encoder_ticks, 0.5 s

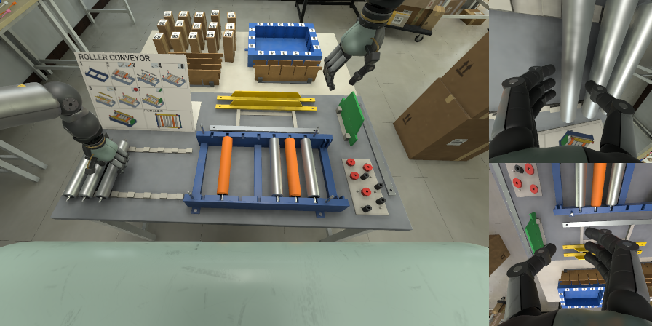R joints 129 30 -134 83 -72 36 46, 607 -281 318, 1 0 -100, 0 100 0, 45, tips 0 -32 145, 23 31 146, 0 31 146, -23 31 146. L joints 99 64 -126 97 -69 -12 31, 471 496 58, 1 25 -97, 3 97 25, 47, tips 0 33 145, 23 -32 147, 0 -32 147, -23 -32 147. Torso joints 750. Base. Head 0 60. Camera 122 2 679, 50 0 -87, 0 -100 0
3518,2384,519,2987,1230,2453,2566,45,0,-32,145,23,31,146,0,31,146,-23,31,146,3180,2774,610,3156,1262,1915,2406,47,0,33,145,23,-32,147,0,-32,147,-23,-32,147,750,0,0,2048,2049,2731

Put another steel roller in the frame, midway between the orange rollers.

3518,2384,519,2987,1229,2453,2566,45,0,-32,144,23,30,146,0,30,146,-23,30,146,3112,2776,651,3123,1287,1895,2377,39,0,28,145,23,-26,147,0,-27,147,-23,-27,147,750,0,0,2048,2049,2731
